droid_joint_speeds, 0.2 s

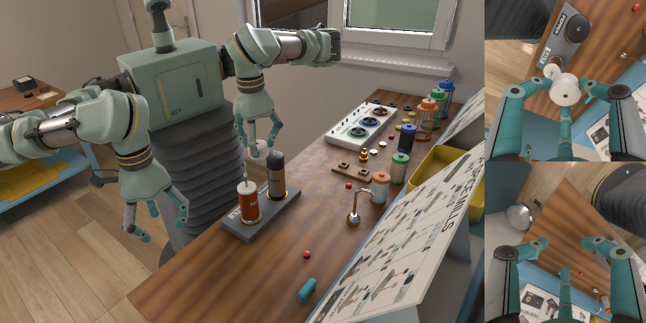R joints 105 44 -89 94 -123 124 72, 515 -260 235, 0 0 -100, -43 90 0, 60, tips 0 -38 146, 33 19 146, -33 19 146. L joints 102 17 -77 99 -124 131 113, 449 30 263, 0 1 -100, 24 97 1, 45, tips 0 31 146, 27 -15 146, -26 -15 146. Torso joints 324. Base. Camera 1023 -326 680, -73 39 -56, 54 84 -11

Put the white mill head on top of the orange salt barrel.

[0.00, -0.01, 0.00, 0.00, 0.00, 0.00, 0.00, 0.57, 0.000, 0.000, 0.000, 0.000, 0.000, 0.000, 0.000, 0.000, 0.000, -0.06, -0.26, 0.01, -0.10, -0.05, -0.08, 0.17, 0.78, 0.000, 0.000, 0.000, 0.000, 0.000, 0.000, 0.000, 0.000, 0.000, 0.000, 0.000, 0.000, 0.00]
